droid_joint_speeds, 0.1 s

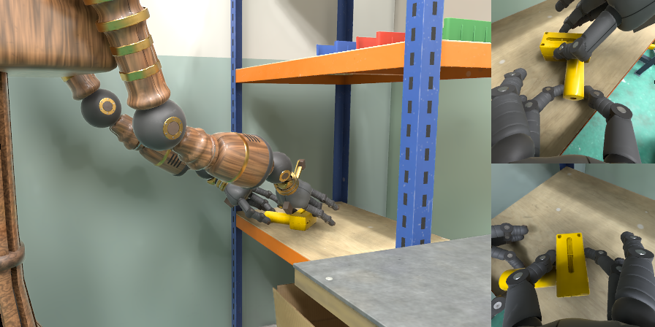R joints 16 -7 59 20 -28 52, 694 -107 567, 73 26 -63, 37 -93 5, 40, tips 0 -34 144, 23 79 145, 0 24 146, -23 77 145. L joints 25 -8 41 55 -48 -9, 632 -25 548, 39 -72 -58, -91 -42 -9, 24, tips 0 23 145, 23 -77 145, 0 -19 146, -23 -84 142. Torso joints 648. Camera -233 -969 873, 63 76 -14, 77 -64 0

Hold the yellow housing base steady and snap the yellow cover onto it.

[0.02, -0.01, -0.04, 0.00, 0.02, 0.00, 0.67, 0.000, -0.011, 0.000, 0.000, 0.000, 0.000, 0.000, 0.015, 0.002, 0.000, 0.000, 0.000, 0.00, 0.00, -0.01, 0.00, 0.00, 0.00, 0.79, 0.000, 0.013, 0.001, 0.000, 0.000, 0.000, 0.000, -0.013, 0.001, 0.000, 0.018, -0.001, 0.000]
